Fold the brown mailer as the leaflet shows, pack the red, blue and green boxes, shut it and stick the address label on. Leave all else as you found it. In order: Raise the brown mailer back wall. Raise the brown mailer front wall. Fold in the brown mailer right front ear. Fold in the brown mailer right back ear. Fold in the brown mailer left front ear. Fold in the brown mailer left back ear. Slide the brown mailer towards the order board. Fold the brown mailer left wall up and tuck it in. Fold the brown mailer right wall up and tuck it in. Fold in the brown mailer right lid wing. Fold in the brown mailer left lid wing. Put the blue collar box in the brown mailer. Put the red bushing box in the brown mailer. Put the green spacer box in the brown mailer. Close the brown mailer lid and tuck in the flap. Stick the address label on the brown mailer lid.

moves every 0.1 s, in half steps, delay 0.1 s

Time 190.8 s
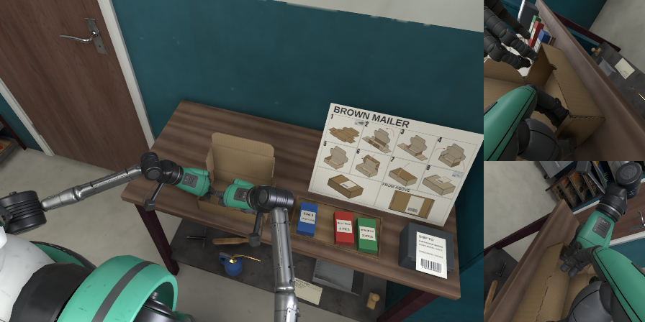C552 R498710372508594533406496534072t515503624i524590625m507590625r490540566l478539560e518673269 L469725395512591540404500529010t515467624i523442625m507442625r490457556l478458551e365681350

L459432479489490496500t500514500i500485500m500484500r500502506l501502505
L433442480483482494500i500487500m499487500r500501504l500501503e440510483
L417454483480476491500r500503504l501502504
L409462488481470489500i500497500r500502504
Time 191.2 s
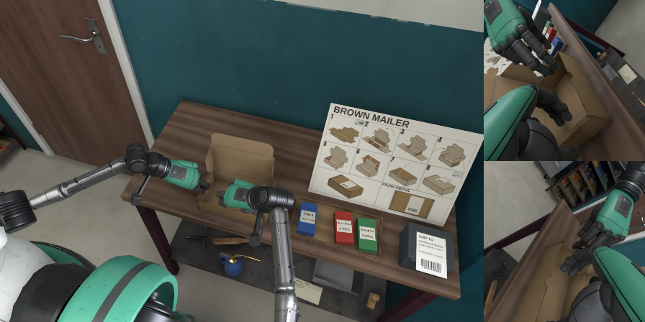C552 R498710372508594533406496534072t515503624i524590625m507590625r490540566l478539560e518673269 L461712391512593536403504522037t515480624i523428625m507427625r490459560l478460555e357681349

L410466495483466488500m500499500l501501503
L407472505490464488500l500500502
L399476515494466487500r500499501
L392480523497466486500r500499501l500500501
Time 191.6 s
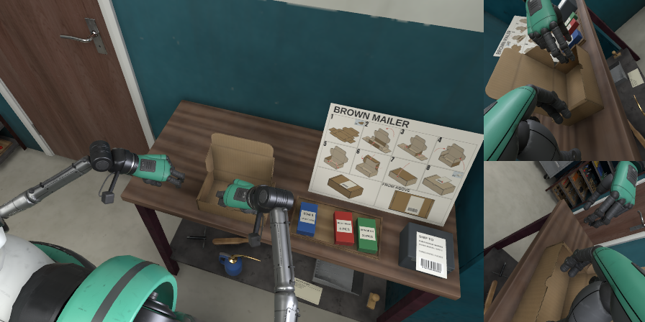C552 R498710372508594533406496534072t515503624i524590625m507590625r490540566l478539560e518673269 L443705390514595528401514499043t515482624i523425625m506424625r490461564l479461559e340683342

L390482529499468485500r500499501e413482441
L392484529502468484500
L392484529504468484500r500500501
L392484529503468486500
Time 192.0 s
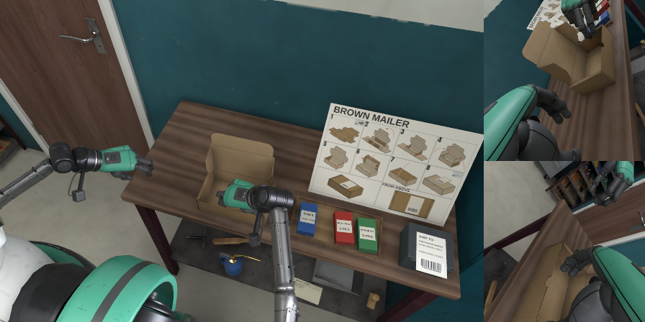C552 R497710372508594533406496534072t515503624i524590625m507590625r490540566l478539560e518673269 L421701396518594530406525477043t515483624i523425625m506424625r490460565l479461560e322679331

L389484530501468485500
L389486530502468484500e448468432
L392486529502468484500e462474429
L392486529501468485500e474480431
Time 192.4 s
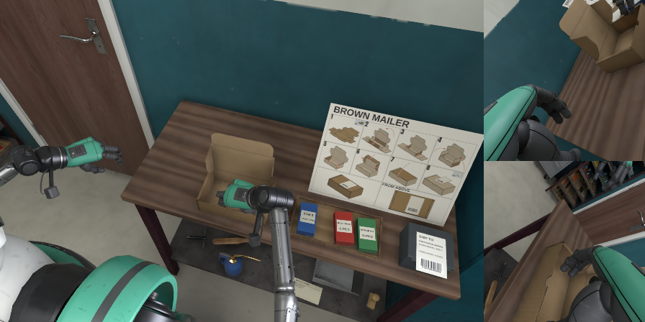C552 R497710372508594533406496534072t515503624i524590625m507590625r490540566l478539560e518673269 L399698402521591536417536457043t515483624i523425625m506424625r490460566l479461560e308671318

L394484530503468486500
L424490522501478490500
L464498511
L492500504500496500500
